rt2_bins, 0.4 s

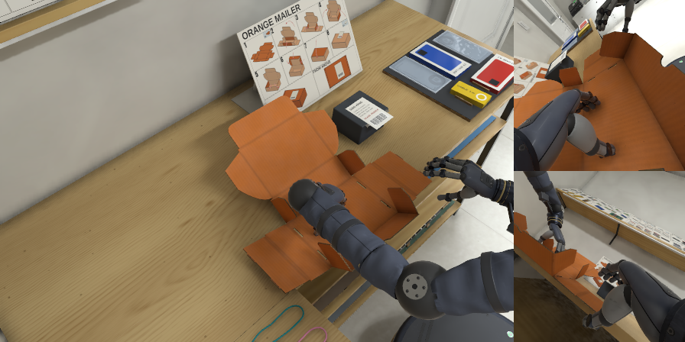R 340 -153 889, 82 5 -57, 57 5 82, 84, tips 15 -3 124, 21 96 126, 4 96 126, -13 97 121, -27 95 107. L 555 56 867, 0 -1 -100, 19 98 -1, 82, tips 14 1 124, 21 -96 125, 4 -96 125, -12 -97 122, -28 -97 106. Base. Camera 406 742 1855, 29 -58 -76, -89 -45 0

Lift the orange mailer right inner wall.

0 102 151 100 130 122 126 32 128 128 128 128 128 128 128 128 128 128 128 128 128 128 128 128 128 128 128 128 128 76 129 130 128 128 128 128 128 128 128 128 128 128 128 128 128 128 128 128
